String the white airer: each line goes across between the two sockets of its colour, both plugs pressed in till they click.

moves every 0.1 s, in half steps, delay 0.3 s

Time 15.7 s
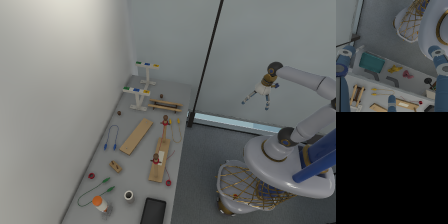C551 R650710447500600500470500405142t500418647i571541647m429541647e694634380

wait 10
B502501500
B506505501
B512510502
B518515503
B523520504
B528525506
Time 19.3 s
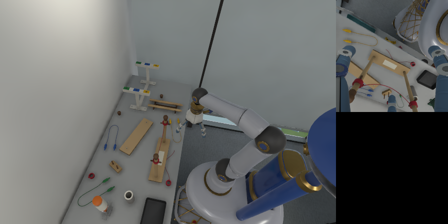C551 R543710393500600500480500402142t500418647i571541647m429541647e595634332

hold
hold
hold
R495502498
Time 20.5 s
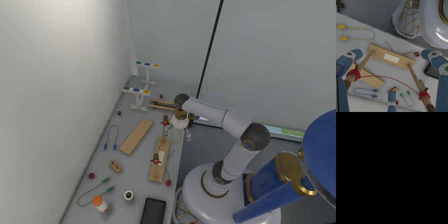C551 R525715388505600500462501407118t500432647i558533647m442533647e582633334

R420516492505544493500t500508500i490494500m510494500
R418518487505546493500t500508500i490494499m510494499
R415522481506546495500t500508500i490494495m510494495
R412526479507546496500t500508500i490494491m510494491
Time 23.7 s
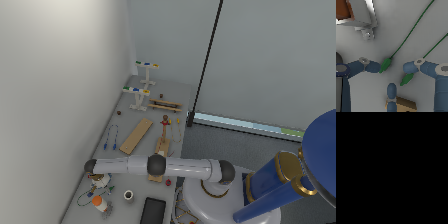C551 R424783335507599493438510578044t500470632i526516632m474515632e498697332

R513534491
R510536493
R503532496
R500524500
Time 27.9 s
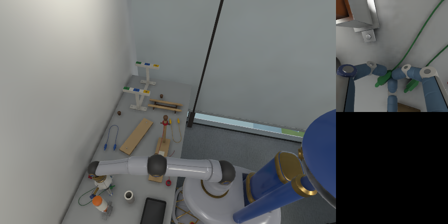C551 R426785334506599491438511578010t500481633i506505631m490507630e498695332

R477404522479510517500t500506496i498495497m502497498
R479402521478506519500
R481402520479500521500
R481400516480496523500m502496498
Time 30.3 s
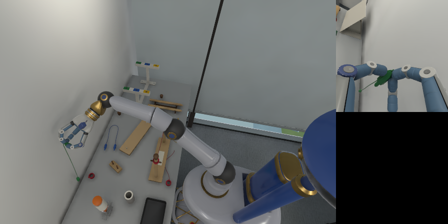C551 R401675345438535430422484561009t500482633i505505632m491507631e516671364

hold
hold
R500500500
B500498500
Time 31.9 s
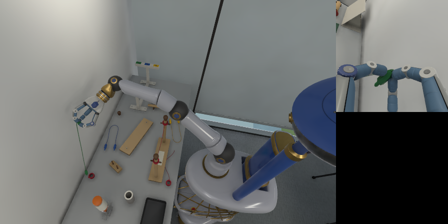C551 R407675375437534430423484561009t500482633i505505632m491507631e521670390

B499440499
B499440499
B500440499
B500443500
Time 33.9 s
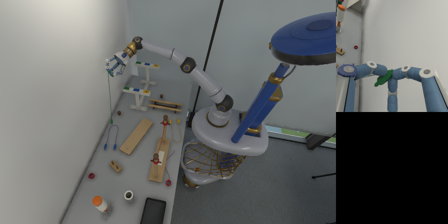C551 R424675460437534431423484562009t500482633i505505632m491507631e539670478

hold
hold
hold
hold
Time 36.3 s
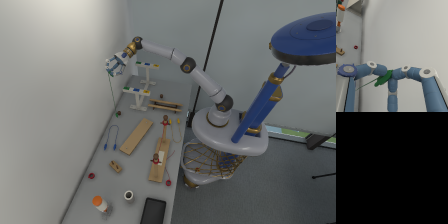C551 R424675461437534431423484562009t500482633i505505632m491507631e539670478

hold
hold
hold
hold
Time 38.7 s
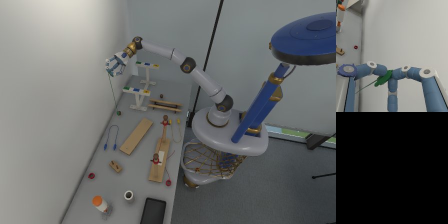C551 R424675461437534431423484562009t500482633i505505632m491507631e539670478

R531536445506482495500m502497498
R537550435506478495500
R539560434504476494500
R531566440502480495500
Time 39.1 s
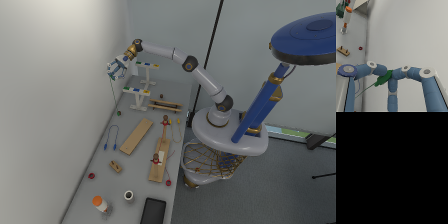C551 R428679454442537427419484557009t500481633i505505632m491507631e542667477

R521568456500484496500m502498499
R512568483i498496498
R503566512500496500500
R499562543498500501500
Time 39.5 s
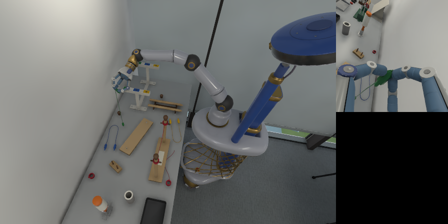C551 R435692440455540420411486543009t500481633i505505632m490507631e544663475

R496562569496506502500
R498556588497508504500
R502546595499508503500
R502542599499510503500
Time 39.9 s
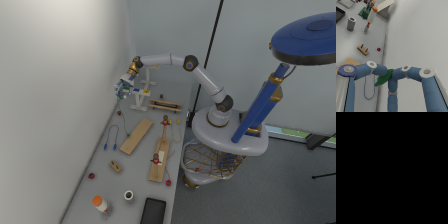C551 R436707445456539419410486542009t500481633i505505632m490507631e542667478

R502538599498512505500
R503536601499516507500
R501536598502516508500
R498532588504514507500
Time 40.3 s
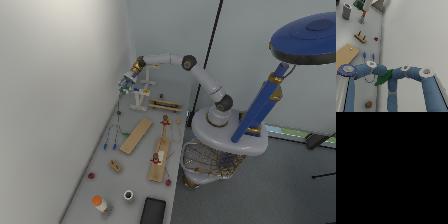C551 R436717466450537422414484548009t500481633i505505632m490507631e543674488

R495528576503512505500
R494522556
R493514537501504502500
R495506518
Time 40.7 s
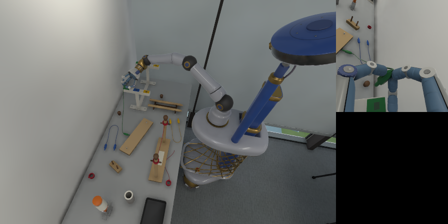C551 R436725486440534428421479557009t500481633i505505632m490507631e545680497

R498500505
R500500500
hold
hold
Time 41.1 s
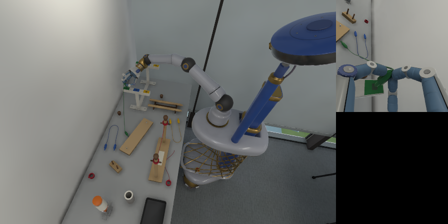C551 R435727493437534430422478559009t500481633i505505632m490507631e544686499

hold
hold
hold
hold
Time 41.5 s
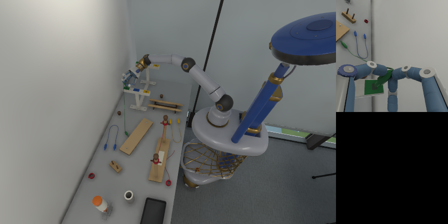C551 R435727493437534430422478559009t500481633i505505632m490507631e544686500

hold
hold
hold
hold
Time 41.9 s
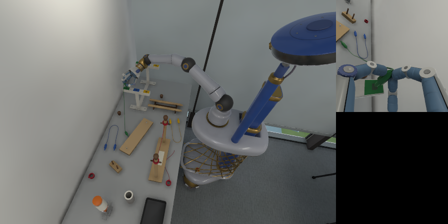C551 R435727493437534430422478559009t500481633i505505632m490507631e544686499

R498504501499500498500t500504498i497496497m502497498
R494506501
R491508500498500496500
R494510501
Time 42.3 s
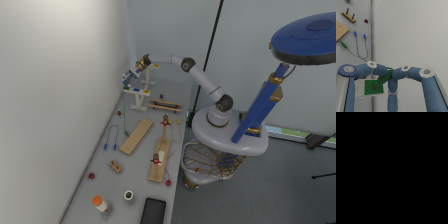C551 R435727493437534430422478559009t500481633i505505632m490507631e544686499

R496512502
R498512501
R500510500
R502508499
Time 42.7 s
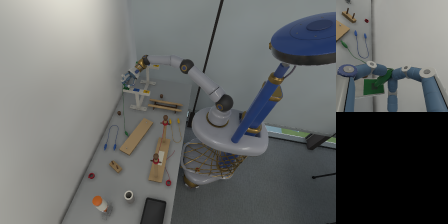C551 R434730494438535430422480559009t500481633i505505632m490507631e542689499

R503504501
R504502503
R505502506
R507500510
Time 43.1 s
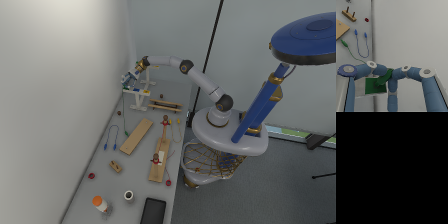C551 R434732494438534430422480559009t500481633i506505632m490507631e542691499

R507500510
R505500506502500499500
R504500503506500495500t500506497
R500500500511500490500
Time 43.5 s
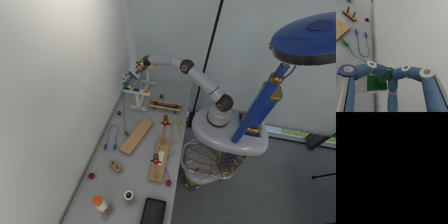C551 R435732495438534430422480559009t500481633i506505632m491507631e542690500

hold
hold
hold
hold
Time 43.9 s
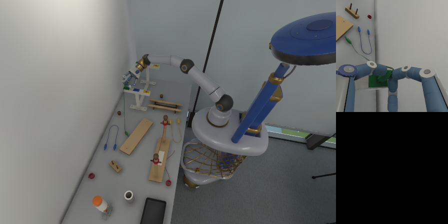C551 R435732495440541431421481558009t500481633i505505632m491507631e542689499

hold
R502502504498500496500t500510494i491493493m508494494
R502504504t500516489i484489485m515490487
R502508504498500496500t500520485i480486478m519487481
R502510504t500520486i480486479m518486482
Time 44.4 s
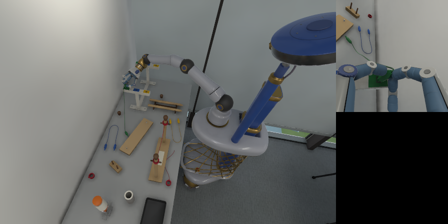C551 R435732495440541432421481558009t500481633i505505632m491507631e542689499

R499514503t500520486
R499516503
R499518503t500520486m518486482
R499522503
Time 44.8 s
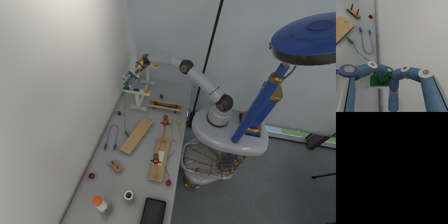C551 R435733496441541431421484559006t500483633i504504631m494508630e541690499

R499520503
R500516504
hold
hold
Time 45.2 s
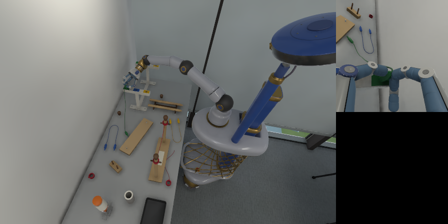C551 R435735496441541431421484559006t500483633i505504631m494508630e541691499

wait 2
R500512504
R502506504
R502502504t500521485i479486478m517485481
R502500504500498500500
hold
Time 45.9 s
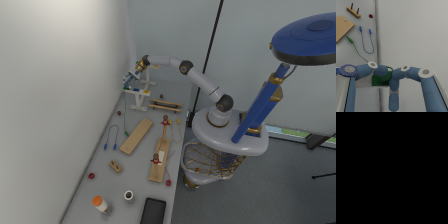C551 R435735496441541431421484559006t500483633i505505631m494508631e541691499

R502500504500500500500
hold
hold
hold
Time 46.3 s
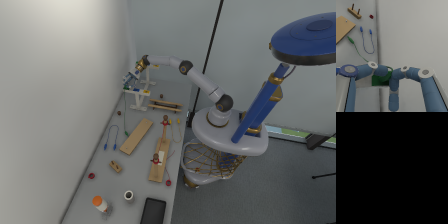C551 R435734496441541430420485558006t500483633i504505632m494508631e541692499

Rt500518487i482488481m516487483
R501500502t500506495i497496492m503495493
Rt500493500i515507500m487505501
R501498502t500487500i522511501m480508502
R504494505t500485500i524511502
R505490506t500491500i513507502m489504502
R509486509t500498499i505502500
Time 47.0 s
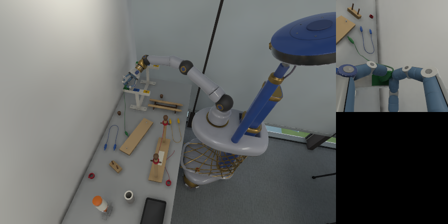C551 R435735496441541431420485558015t500480633i510507630m489509630e541691499

R512480512t500501500m498500500
R516470510501502493500i499500500
R519464502503504483500
R520464486504506471500
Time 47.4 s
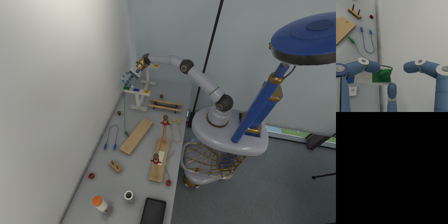C551 R437732497441541431420485558045t500469632i527515632m474515633e542690500

R520466472505510460500
R517476463507514450500
R515482457508518447500
R513490454509522449500
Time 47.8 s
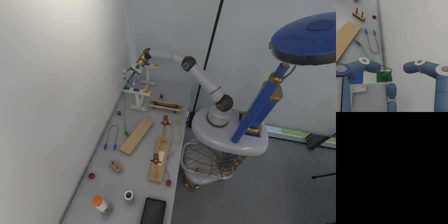C551 R441725497446552434421496562045t500469633i526516632m474515633e544682497

R510498448509524449500
R506506444507526450500
R502516441506530453500
R499524438508534456500
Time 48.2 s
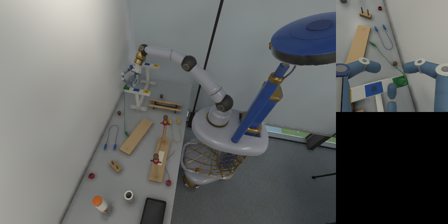C551 R445722487461573444435521573045t500469633i526516632m473515633e542673486

R497532435508536456500
R496544433507538459500
R494554434508540461500
R496560433507542463500
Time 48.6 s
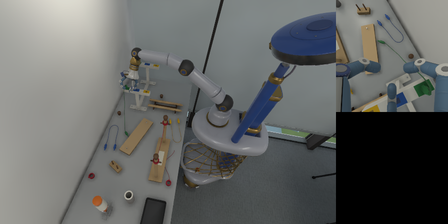C551 R446727474477587455465535587045t500469633i526516632m473515633e536672474

R494568434507544465500
R495574436507546468500
R496578437507548470500
R495576440508550476500
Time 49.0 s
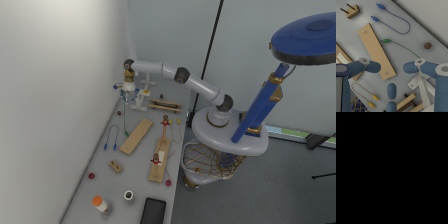C551 R445739460492593465504536593045t500469633i526516632m473515633e530677463

R492576442509552478500
R491574444509552482500
R489576445510552484500
R490578452509548487500
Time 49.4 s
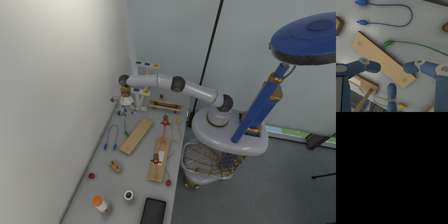C551 R444756446500596472545525586045t500469633i526516632m473515633e524686453

R491578462506540490500
R493564477505526496500
R497544490502512499500
R499522498
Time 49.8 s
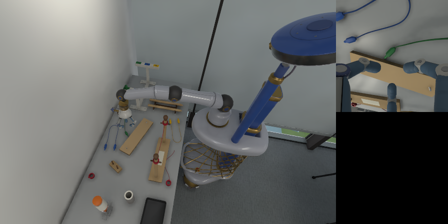C551 R442774435503598478575513564045t500469633i526516632m473515633e520697444

hold
hold
hold
hold
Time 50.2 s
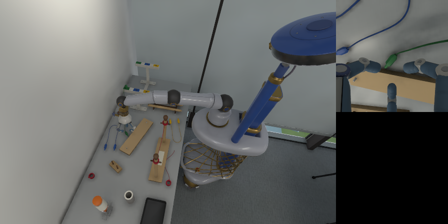C551 R441782433502598479581511558045t500469633i526516632m473515633e519703442

R494518501
R487538502502502499500
R490540503
R496532502
R500522500
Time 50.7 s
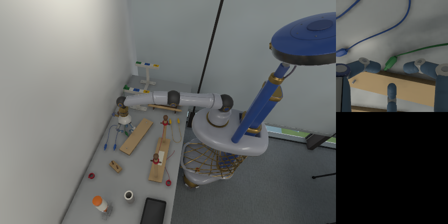C551 R440785433502598479581511558045t500469633i526516632m473515633e519706443

R500516500
R500510500
R500506500
hold
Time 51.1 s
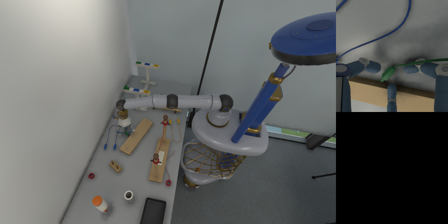C551 R439791434502598480581510557045t500469633i526516632m474515633e518715444

R498506501500500500500
Rm500502502
hold
Rt500501500i499498501m502500501
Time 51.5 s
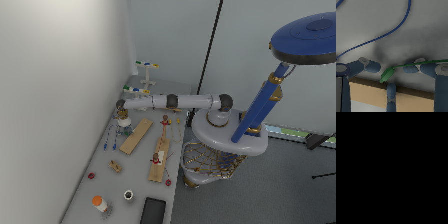C551 R439791434503598480581510557044t500469633i526516632m474514632e518716444

Rt500503500i497497501m504499501
Ri496497501
R499504498t500506499i496498500m504498500
Rt500505500i496498500m504498500
Rt500504500i496498500m504498500
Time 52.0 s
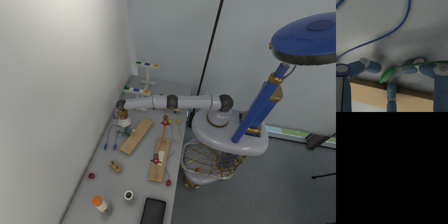C551 R439792434503598479581510557040t500471633i524514632m476513632e518717445

Rt500503500i496498500m504498500
Rt500503500i496498500m504498500
Rt500503500i496498500m504498500
Rt500504500i496498500m504498500
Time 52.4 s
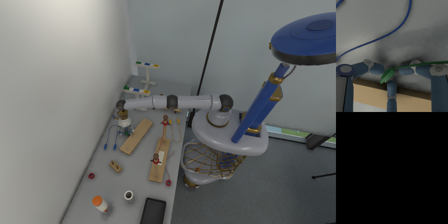C551 R439792434503598479581510557029t500477633i519511632m480511632e518717445

Rt500504500i496497500m504498500
Rt500504500i496497500m504498500
Rt500501500i496497500m504498500
Rt500499500i496498500m500501500
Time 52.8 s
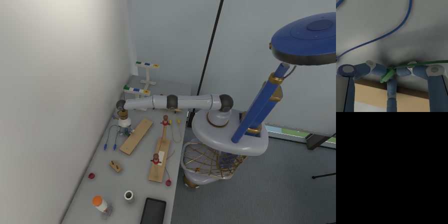C551 R439792433503598479581510557021t500481633i515509632m483509633e518717445

Rt500503498i496498497m504497497
Rt500505497
Ri497498497m504497497
Rt500505498i497497498m504497498
